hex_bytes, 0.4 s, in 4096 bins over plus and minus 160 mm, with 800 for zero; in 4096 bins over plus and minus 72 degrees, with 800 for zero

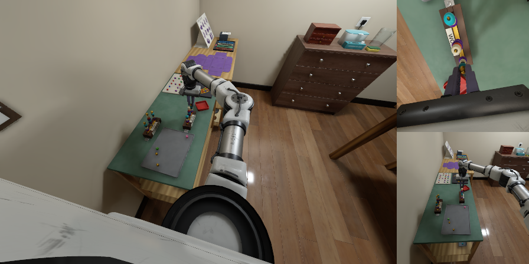R -46 541 652, 0 100 0, -97 0 26, 12. Base. Camera 655, 0 79 62, 100 0 0

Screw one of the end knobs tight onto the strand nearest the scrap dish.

8008008008047FFD97FFF800800800
